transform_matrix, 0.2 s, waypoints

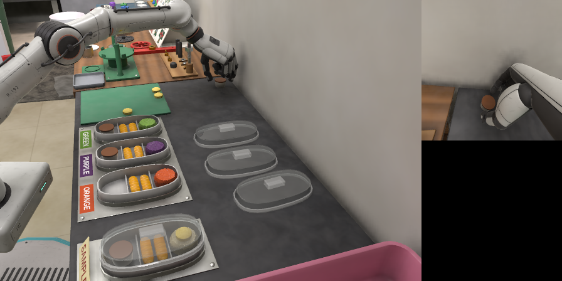R 717 583 38, 6 24 -97, 99 -13 3, 36, tips 21 27 177, 21 107 178, 9 61 105, -14 57 94, -30 55 84. Base. Camera 666 -704 563, 1 84 -54, 100 -1 1
matrix: 0.116 0.991 0.060 0.717 0.963 -0.127 0.237 0.583 0.243 0.030 -0.970 0.038; gripper: 0.036; thumb: 0.021 0.027 0.177; index: 0.021 0.107 0.178; middle: 0.009 0.061 0.105; ring: -0.014 0.057 0.094; little: -0.030 0.055 0.084
base: 0.000 0.000 0.000

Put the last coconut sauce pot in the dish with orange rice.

matrix: 0.117 0.991 0.060 0.718 0.963 -0.128 0.238 0.584 0.243 0.030 -0.969 0.032; gripper: 0.022; thumb: 0.021 0.038 0.177; index: 0.021 0.096 0.178; middle: 0.008 0.062 0.105; little: -0.029 0.055 0.084
